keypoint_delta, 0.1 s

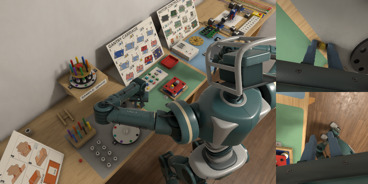R 496 977 933, 0 100 0, 95 0 -32, 26. L 1 1084 752, -1 100 1, -100 -1 3, 24. Base. Camera 1946, 0 78 62, 100 0 0

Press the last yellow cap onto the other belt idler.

R500500500 L500497500496500500505500500 B500500500
